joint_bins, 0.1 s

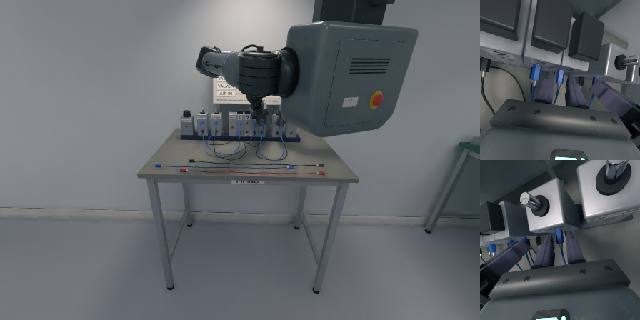R joints 103 40 -122 112 -48 -30 4, 561 -184 128, 57 5 -82, -38 -87 -31, 25. L joints 94 10 -113 80 -36 -4 -37, 603 -89 128, 35 -45 -82, -38 -87 31, 25. Torso joints 618. Base. Camera -524 539 504, 82 -36 -44, -39 -92 2

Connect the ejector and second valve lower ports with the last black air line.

131 127 131 135 116 127 142 69 131 133 130 138 123 123 135 69 128 128 128 128
